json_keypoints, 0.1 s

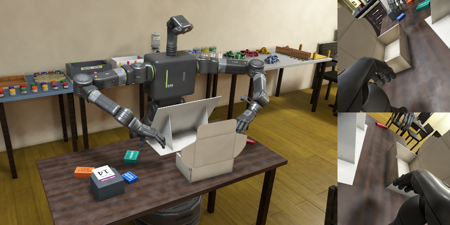R 373 -300 116, 4 14 -99, 33 93 15, 91, tips 15 -7 124, 21 100 126, 4 100 125, -13 101 122, -28 100 104. L 452 192 117, 1 -17 -99, -20 97 -17, 59, tips 15 -10 125, 20 -84 126, 4 -85 125, -13 -84 122, -27 -83 111. Base. Camera 1576 -886 885, -80 45 -40, 48 88 3
{"right": {"points": [368.2, -317.2, 234.6, 354.3, -351.7, 107.6, 391.5, -248.0, 124.2], "thumb": [15.0, -6.6, 124.3], "index": [20.9, 99.8, 126.0], "middle": [3.8, 100.0, 125.5], "ring": [-12.5, 100.5, 121.9], "little": [-27.7, 100.3, 104.5]}, "left": {"points": [450.3, 212.5, 235.7, 444.0, 230.8, 110.8, 459.7, 154.1, 124.0], "thumb": [14.9, -10.1, 124.6], "index": [20.5, -84.3, 125.6], "middle": [4.1, -84.6, 125.4], "ring": [-12.6, -84.1, 121.6], "little": [-26.5, -82.9, 110.8]}, "base": [0.0, 0.0, 0.000]}

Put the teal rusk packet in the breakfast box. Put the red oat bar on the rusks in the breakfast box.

{"right": {"points": [326.7, -343.4, 217.6, 304.8, -384.5, 93.8, 353.9, -284.9, 102.2], "thumb": [14.9, -6.8, 124.1], "index": [20.9, 100.0, 124.9], "middle": [3.8, 99.6, 125.5], "ring": [-12.5, 100.4, 121.7], "little": [-27.8, 100.1, 104.9]}, "left": {"points": [434.9, 250.3, 218.8, 425.5, 274.1, 95.3, 448.9, 200.2, 103.9], "thumb": [14.9, -12.1, 124.6], "index": [21.5, -82.3, 125.6], "middle": [4.1, -81.6, 125.4], "ring": [-12.6, -82.1, 121.6], "little": [-27.5, -85.9, 108.8]}, "base": [0.0, 0.1, 0.000]}
